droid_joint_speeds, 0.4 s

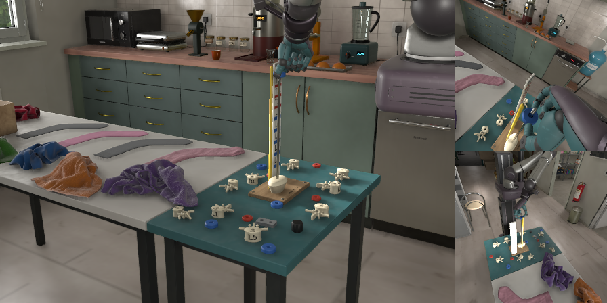R joints -67 61 -77 132 69 21 37, 437 -83 323, 32 3 -95, 10 -99 0, 16, tips 17 25 106, 18 67 107, 6 45 66, -10 42 59, -22 41 53. Torso joints 792. Base. Camera -64 1127 561, 45 -83 -32, -88 -47 -1

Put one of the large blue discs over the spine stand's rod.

[0.32, 0.12, 0.59, -0.06, 1.24, -0.35, -0.98, 0.99, 0.002, 0.003, 0.000, 0.000, 0.000, 0.000, 0.000, 0.000, 0.000, 0.000, 0.000, -0.003, -0.001, 0.000, -0.003, -0.001, 0.000, 0.000, 0.000]
